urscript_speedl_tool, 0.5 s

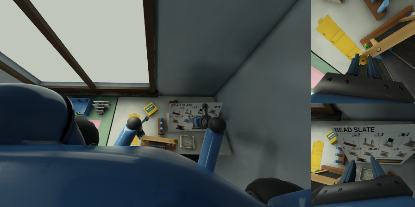R 259 661 265, -11 87 49, 97 0 23, 44. L -116 757 187, -1 100 0, 61 1 -79, 25. Base. Camera 966, 0 86 50, 100 0 0

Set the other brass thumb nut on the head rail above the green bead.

speedl(in_tool([0.000, 0.000, 0.000, 0.00, 0.00, 0.00]), a=5) # right
rq_move(136) # right
speedl(in_tool([-0.018, 0.034, 0.007, 0.01, -0.01, 0.13]), a=5) # left
rq_move(209) # left
set_base([0.000, 0.000, 0.000])
